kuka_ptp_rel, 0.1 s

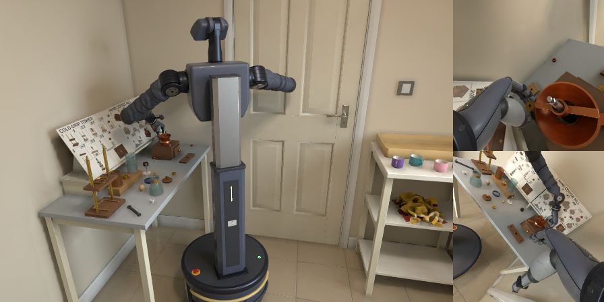R joints 61 60 -71 133 82 -58 -11, 360 -111 1047, 0 0 -100, 18 98 0, 96, tips 15 -12 123, 21 106 124, 4 106 125, -13 107 122, -28 104 102. L joints 40 44 -52 75 74 -47 -25, 592 261 866, -2 -1 -100, -76 65 1, 16, tips 14 -30 124, 25 -60 126, 7 -61 125, -10 -42 62, -21 -41 56. Torso joints 806. Base. Camera -1478 403 1541, 89 -26 -36, -29 -96 -3

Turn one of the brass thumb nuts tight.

L: GRIP(0.6)
L: SET_index({index_x 1.4, index_y 1.8, index_z 0.0})
